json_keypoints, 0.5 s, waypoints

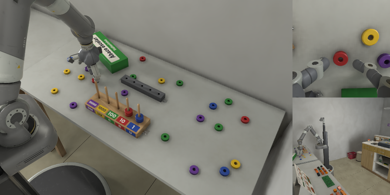R 479 212 43, 0 0 -100, 18 98 0, 47, tips 0 -36 176, 30 124 157, 0 34 178, -30 125 157. Base. Camera 94 -692 880, 43 53 -73, 77 -64 -2
{"arm": {"points": [479.2, 211.5, 162.7, 472.9, 179.1, 42.6, 484.7, 244.5, 42.8], "thumb": [0.0, -35.9, 175.6], "index": [30.3, 124.3, 157.3], "middle": [0.0, 33.9, 177.7], "ring": [-30.3, 124.6, 156.9]}, "base": [0.0, 0.0, 0.000]}

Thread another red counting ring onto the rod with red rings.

{"arm": {"points": [479.4, 211.0, 141.8, 474.1, 184.2, 21.7, 483.9, 238.4, 21.9], "thumb": [0.0, -30.4, 175.6], "index": [30.3, 124.3, 157.4], "middle": [0.0, 27.8, 177.6], "ring": [-30.3, 124.8, 156.7]}}
